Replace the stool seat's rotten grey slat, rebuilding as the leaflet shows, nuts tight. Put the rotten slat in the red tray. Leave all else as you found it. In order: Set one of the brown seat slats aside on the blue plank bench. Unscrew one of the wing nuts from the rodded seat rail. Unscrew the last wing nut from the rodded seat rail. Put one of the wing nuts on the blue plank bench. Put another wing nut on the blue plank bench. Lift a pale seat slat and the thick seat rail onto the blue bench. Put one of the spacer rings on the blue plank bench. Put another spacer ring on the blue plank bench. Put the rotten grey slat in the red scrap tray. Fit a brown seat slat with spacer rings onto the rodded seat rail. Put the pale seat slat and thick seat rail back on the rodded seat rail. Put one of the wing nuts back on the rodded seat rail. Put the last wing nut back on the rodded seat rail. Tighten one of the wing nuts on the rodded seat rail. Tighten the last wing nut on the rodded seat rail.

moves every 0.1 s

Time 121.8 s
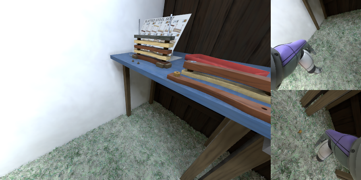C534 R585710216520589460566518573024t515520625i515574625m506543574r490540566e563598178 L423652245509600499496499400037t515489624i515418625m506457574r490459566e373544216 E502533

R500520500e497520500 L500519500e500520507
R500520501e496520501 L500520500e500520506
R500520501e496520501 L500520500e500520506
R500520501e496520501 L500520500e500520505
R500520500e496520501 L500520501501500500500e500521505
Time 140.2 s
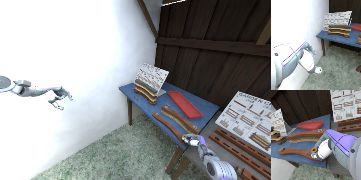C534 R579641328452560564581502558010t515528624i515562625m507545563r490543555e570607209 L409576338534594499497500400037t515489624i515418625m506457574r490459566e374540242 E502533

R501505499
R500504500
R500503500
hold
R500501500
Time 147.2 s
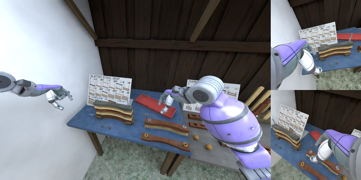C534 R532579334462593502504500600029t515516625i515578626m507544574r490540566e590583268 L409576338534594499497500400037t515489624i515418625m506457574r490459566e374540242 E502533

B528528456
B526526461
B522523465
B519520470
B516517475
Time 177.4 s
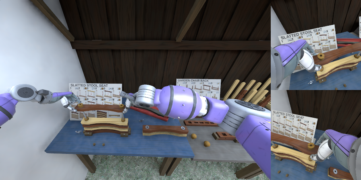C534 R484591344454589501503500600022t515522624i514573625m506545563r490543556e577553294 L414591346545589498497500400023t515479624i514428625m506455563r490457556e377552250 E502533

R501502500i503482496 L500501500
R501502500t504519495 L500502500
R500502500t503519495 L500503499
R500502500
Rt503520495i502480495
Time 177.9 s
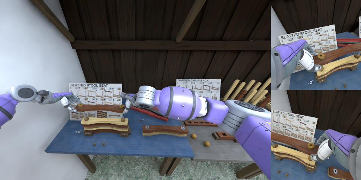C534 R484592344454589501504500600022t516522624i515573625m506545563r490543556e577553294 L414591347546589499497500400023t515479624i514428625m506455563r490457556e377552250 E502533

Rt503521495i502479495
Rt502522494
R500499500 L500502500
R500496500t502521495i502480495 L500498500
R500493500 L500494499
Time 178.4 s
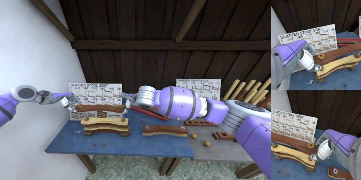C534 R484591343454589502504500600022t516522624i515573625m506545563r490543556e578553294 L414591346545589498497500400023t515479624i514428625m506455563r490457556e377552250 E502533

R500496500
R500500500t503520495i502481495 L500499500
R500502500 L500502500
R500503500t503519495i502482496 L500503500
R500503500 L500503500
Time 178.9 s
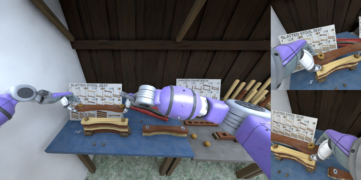C534 R484591343454589501503500600022t515522624i515573625m506545563r490543556e578553294 L414591346545589498497500400023t515479624i514428625m506455563r490457556e377552249 E502533

R500502500i503481496 L500502500
R500501500
hold
hold
Rt503520495i502479495
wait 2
L500501499
hold
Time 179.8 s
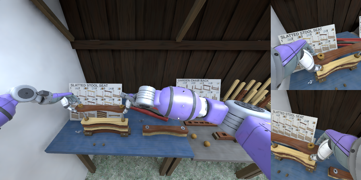C534 R484592344454589502504500600022t516522624i515573626m506545563r490543556e578554294 L414592346545589498497500400023t515479624i514428625m506455563r490457556e377552249 E502533

hold
hold
R500506500 L500505500
R500511500 L500510501
R500510500 L500510501
R500504500 L500504500
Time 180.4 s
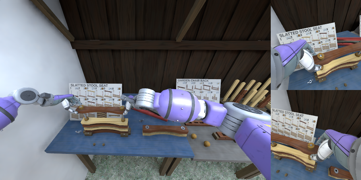C534 R484595344454589502504500600022t516522624i515573626m506545563r490543556e577555293 L414595346546589498497500400023t515479624i514428625m506455563r490457556e377553249 E502533

R500502500t502519495i502480495 L500502500
R500502500 L500502500
R500503500 L500503500t501482496i503518496
R500503500 L500504500
R500502500
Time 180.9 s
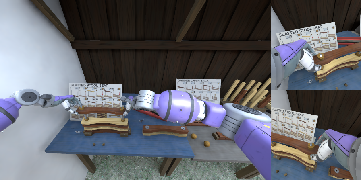C534 R484596344454589502504500600022t515522624i515573625m506545563r490543556e577556293 L414596346545589498497500400023t515479624i515428625m506455563r490457556e378554249 E502533

hold
hold
R500507500 L500507499
R500515500 L500515500
R500519500 L500519500
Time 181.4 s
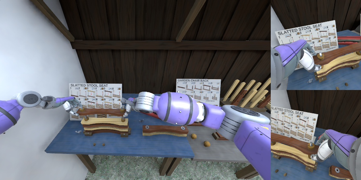C534 R484600344454589501503500600022t515522624i515573625m506545563r490543556e577558293 L414600346545589498497500400023t515479624i515428625m506455563r490457556e378555249 E502533

R500518501e498506498 L500518500
R500518500 L500518500
R500517500 L500517500
R500518500 L500518500e501504501
R500517500 L500517500
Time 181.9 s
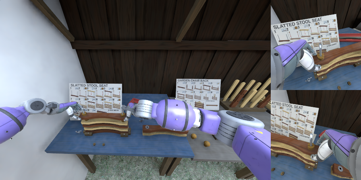C534 R484609344454589502504500600022t515522624i515573625m506545563r490543556e576563291 L414609346545589498497500400023t515479624i515428625m506455563r490457556e379559250 E502533

R500511500 L500510500
hold
Rt503521495
hold
R500500500500500499500t502516497i502485497 Lt501487497i502513497
Rt501505499i501495499 Lt500496499i501505499
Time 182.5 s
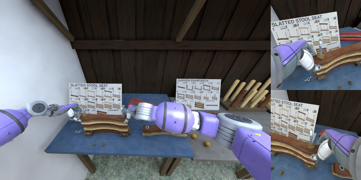C534 R484612343455589502503500600022t515522624i515573625m506545563r490543556e576564291 L414612346545589498497500400023t515479624i515428625m506455563r490457556e379559250 E502533

Rt500499500i500501500 Lt500501500i500499500
Rt500499500i500501500 Lt500501500i500499500
Rt500498500i500502500 Lt500501500i500498500
Rt500498500i500502500 Lt500502500i500498500
Rt500494500i500505500m500500502r500499502 Lt500505500i500494500m500501502r500501502
Rt500492500i500506500m500499506r500499505 Lt500508500i500492500m500501505r500501505
Rm500498507r500499505 Lt500506500i500494500m500500506r500501505
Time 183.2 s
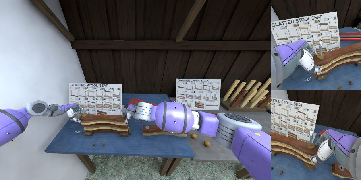C534 R484612344455589502504500600032t515515624i515580626m506544565r490542558e576564291 L414612346545589498497500400033t514486624i515420626m506456565r490458558e379559250 E502533

Rm500499507r500499505 Lt501503500m500500506r500501506
Rm500500506r500499505 Lm500500506r500501505
Rr500499504 Lm500501505r500501504
R501499500r500499503 L499498500
R505492500 L495485499
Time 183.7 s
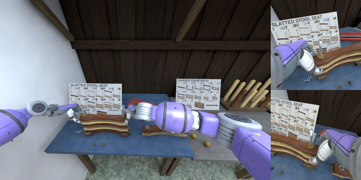C534 R484612343455589502504500600037t515511624i515582625m506543574r490541565e576564291 L414611346545589498497500400037t515489624i515418626m506456573r490459565e379559250 E502533

R511485500 L491469498m500500501r500500501
R521483499e520486495 L493454496
R530487498e527486490 L499448493
R536495499e530491486 L510448491
R538503499e530495483 L522453490
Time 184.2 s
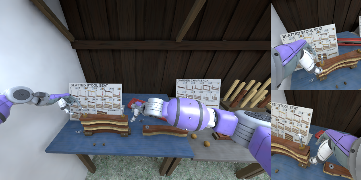C534 R496606343455589502504500600037t515511624i515582625m506543574r490540566e587559287 L413589344545589499497500400037t515489624i515418626m506456574r490459566e376548247 E502533

R539507499e529496481 L538468491
R539506499e528495479 L549483493
R539508499e526495479 L557495495
R538507499e524494479 L557498496
R538507499e522493479 L557500495
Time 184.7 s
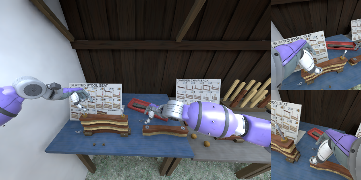C534 R517609343455589502504500600037t515511624i515582625m506543574r490540566e601556276 L438580340545589498497500400037t515489624i515418626m506456574r490459566e378551252 E502533

R539507499e521492479 L557500495
R538507499e519492480 L557500495
R539507500e518492480 L558500495
R538506500e516491481 L556500495
R539507499 L558500495
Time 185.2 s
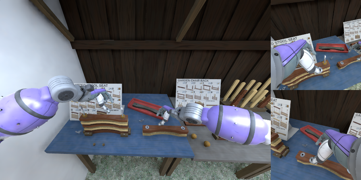C534 R537613342455589502504500600037t515511624i515582625m506543574r490540566e611552266 L468580337545589498497500400037t515489624i515418626m506456574r490459566e390563269 E502533

R539507499 L558500495
R539507499 L556501496
R539507499 L556507497
R538506499 L553515499
R538507499 L545529502
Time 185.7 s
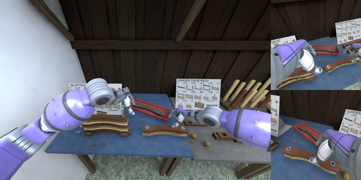C534 R558616341455589502504500600037t515511624i515582625m506543574r490540566e617548257 L498583335545589498497500400037t515489624i515418626m506456574r490459566e412572285 E502533

R539507499 L536540505
R539507498 L522549508e515520493
R538507499 L511554510e507518488
R535509499 L504556512e504518486
R532512499 L503556511e506518487
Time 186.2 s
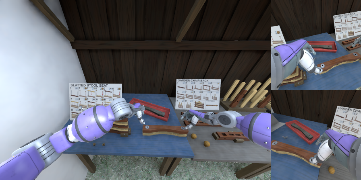C534 R578621341455589502504500600037t515511624i515582625m506543574r490540566e619547251 L510608340545589498497499400037t515489624i515418626m506456574r490459566e421582283 E502533

R524516499 L503551509
R511519500 L505541506
R502520500 L506536503
R497518500 L507529502
R497511500 L505517501
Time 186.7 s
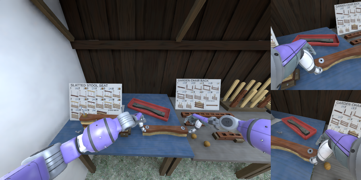C534 R584630341455589502503500600037t515511624i515582625m506543574r490540566e618551252 L514629343545589498496500400037t515489624i515418626m506456574r490459566e427590278 E502533

R499505500
hold
hold
L499500500
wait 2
L499500500
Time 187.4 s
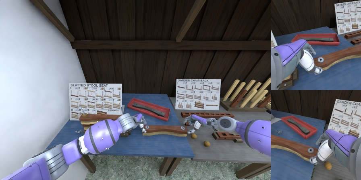C534 R584631341455589502504500600037t515511624i515582625m506543574r490540566e618552252 L514631343545589498497500400037t515489624i515418626m506456574r490459566e427590278 E502533

hold
hold
hold
R500511499 L500511500
R500522499 L500522500
R499527499e493515506 L500527500
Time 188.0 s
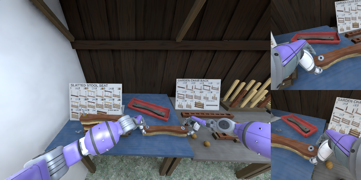C534 R584636341455589501504500600037t515511624i515582625m506543574r490540566e617555253 L514636343545589498497500400037t515489624i515418626m506456574r490459566e428592276 E502533

R500524500e493514505 L500524500
R500523499e493516503 L500523500
R500522499e493517502 L500521500
R500514500e495510501 L500513499
Re498503501 L500504500
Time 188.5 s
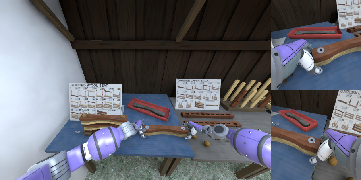C534 R583647340455589501503500600037t515511624i515582625m506543574r490540566e613562255 L514646343545589498497500400037t515489624i515418626m506456574r490459566e430594274 E502533

hold
hold
Rt500503500i500497500 L500500500t500497500i500502500
Rt500509500i500492500 Lt500491500i500508500
Rt500512500i500488500 Lt500488500i500512500
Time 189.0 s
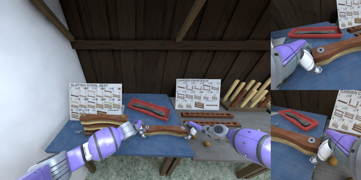C534 R584647340455589502504500600032t515514624i515579626m506543574r490540566e613562255 L514647343545589498497500400033t515486624i515420626m506456574r490459566e431594274 E502533

Rt500504500i500496500 Lt500496500i501504500
Rt501515497i502485497m500500498r500500498 Lt501485497i502515497m500500498r500500498
Rt503527493i504473492m500500497r500500497 Lt502473493i503527492m500500497r500500497
Rt503535488i505465487m500500497 Lt503465488i504534487m500500497
Ri504467488m500500497r500500497 Lm500500497r500500497
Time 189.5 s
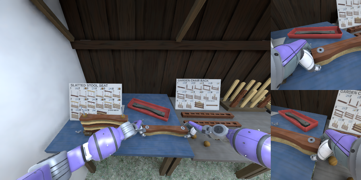C534 R584647340455589502504500600021t516522624i518572625m506544571r490540563e613562255 L514647343545589498497500400022t515479624i514428625m507456571r490459563e431594274 E502533

Ri503467488m500500497r500500497 Li506533488m500500497r500500497
Rt503531490i504469489m500500497 Lt503469490i505530490m500500497
Rt504527492i505472491m500500497r500500497 Lt503472492i505527492m500500497r500500497
R501498500t503521495i504478495m500500497 L499498500t502477494i504522494m500500497
R500490500t502518496i503481496m500500497r500501497 L499490500t502480495i503519495m500500497r500499497
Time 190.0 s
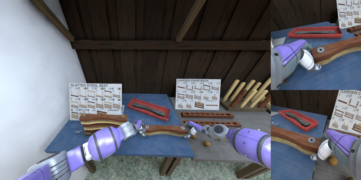C534 R583646340455589501504500600021t515522624i515573625m506544566r490541558e613562255 L513646343545589498497500400022t515478624i515428625m507456566r490459559e430594274 E502533

R499479500t501516496i502483496m500500497 L499480500t501482496i502518496m500500497r500499497e492493506
R496468501t501514497i501485496m500501498 L496469500t501483496i502517496m500500497
R493461500i501486497m500501498r499501499 L493461500m500499498r500499498
R491452500t502516497i502484496m500501499 L491451501t501482496i502518496
R490447499t502519496i502482496r500501499e510469492 L490448500t501479495i502521495r500499499
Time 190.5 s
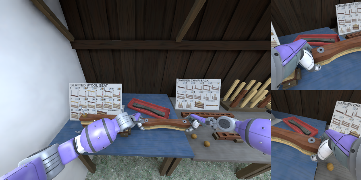C534 R580626340455589502504500600023t515521624i515572625m506545563r489542556e618550253 L510626343546589499497500400023t515479624i515427625m507455563r490458556e424589277 E502533

R490445500t502520495i502481495e508473490 L489446500t502478494i503522494
R489445500e506479490 L489446500
R488446501r500501500e505483491 L487445501t502479495i503521495
R484446501e504486493 L484446501i502521494
R478449500e501488498 L478450501
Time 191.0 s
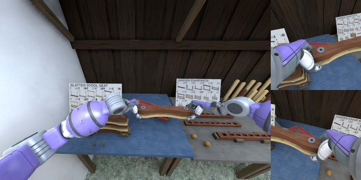C534 R573598340455589502504500600022t515521624i515572625m506545563r490543556e621538248 L503597343545589499497500400022t516479624i516428625m507455563r490457555e417578283 E502533

R471450501 L471451502
R464460502 L463461501
R457470502 L457470502
R451476502 L451476502e464479485
R448484501 L447484502e462480478
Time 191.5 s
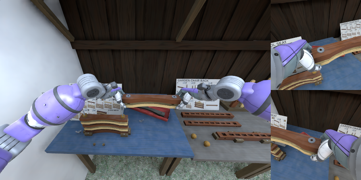C534 R551580342455589502504500600022t515521624i515572625m506545563r490543556e619534255 L481580344545589499497500400022t516479624i515428625m507455563r490457555e402566281 E502533

R446492501 L446492502
R446496502e481496535 L445496502
R445499502e477497537 L444499502
R445499502e474499537 L444500502
R445500502e470500536 L445500502
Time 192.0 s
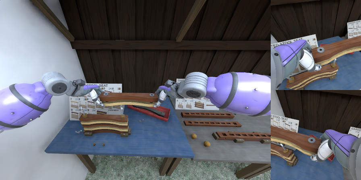C534 R522579342455589501503500600022t515521624i515572625m506545563r490543556e608533273 L452579345546589498497500400022t516479624i515428625m507455563r490457555e386558265 E502533

R445501502e466501536 L444501502
R444500502e463501535 L443500503
R445501501e460502533 L444501502
R450500501e461501527 L449500502
R454500501e462501523 L453499502
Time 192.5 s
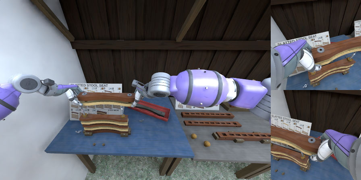C534 R493579344455589501503500600022t515521624i514572625m506545563r490543556e588534291 L423579346546589498497500400022t516479624i515428625m507455563r490457555e378550253 E502533

R465503501e470503516 L464503501
R477507501e480505510 L476507500
R488509501e489506505 L487509500
R495511500e495507502 L495511500
R499507500e499504500 L498508500
